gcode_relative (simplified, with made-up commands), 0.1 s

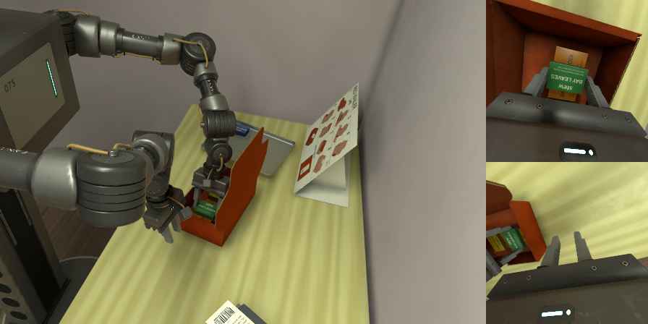R 465 -80 132, 16 4 -99, -31 -95 -9, 28. L 522 103 46, -8 -24 -97, -95 30 1, 67. Base. Camera 661 -691 917, -4 77 -64, 99 12 8

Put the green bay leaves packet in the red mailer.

T2 G91 G1 X0.0 Y0.0 Z0.0 A0.0 B0.1 C-0.1 S82.2
